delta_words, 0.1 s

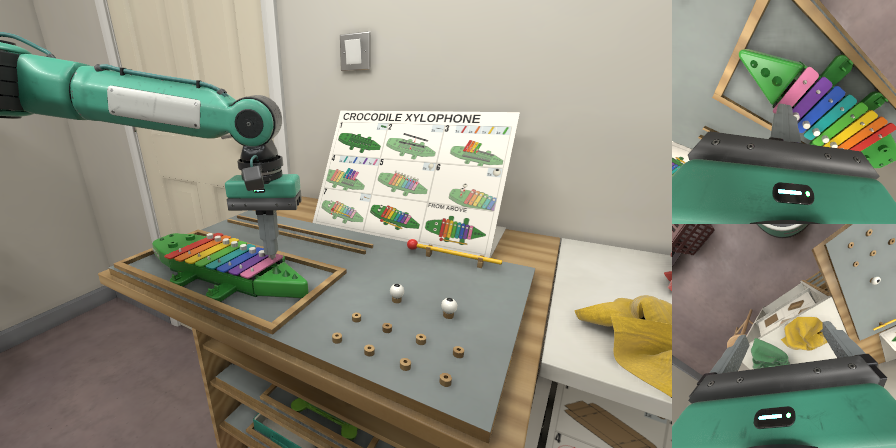R 317 54 212, 0 100 0, -57 0 82, 110. L -121 259 571, 1 100 1, -99 1 10, 0. Base. Camera 336, -1 36 93, 100 4 0

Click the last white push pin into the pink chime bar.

R away 1 tipaway 0 L left 1 down 11 near 1 tipaway 0 B500500500
